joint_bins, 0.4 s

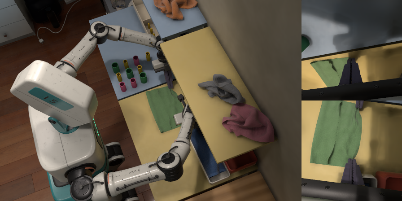R joints 93 9 -116 67 115 -54 -39, 542 17 16, 2 29 -96, 100 -5 0, 2. L joints 88 43 -110 68 -58 63 -78, 551 232 17, -2 -41 -91, 100 -5 0, 2. Torso joints 301. Base. Camera 267 -600 1515, 9 46 -88, 93 -35 -9

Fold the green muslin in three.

138 136 124 152 116 141 144 0 136 141 126 154 117 114 140 0 128 128 128 128
